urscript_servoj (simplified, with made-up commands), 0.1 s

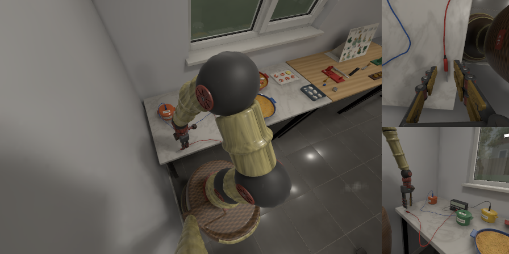R joints -13 -4 40 121 0 23 -83, 372 77 78, -1 -1 -100, -99 -11 1, 39. Torso joints 273. Camera 37 167 888, 46 -20 -86, -39 -92 0
servoj([-0.2212, -0.0701, 0.7058, 2.1084, -0.0084, 0.4016, -1.4481])
rq_move(180)
set_torso([0.273])

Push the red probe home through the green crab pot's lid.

servoj([-0.2245, -0.0722, 0.7123, 2.1126, 0.0027, 0.3884, -1.4556])
rq_move(179)
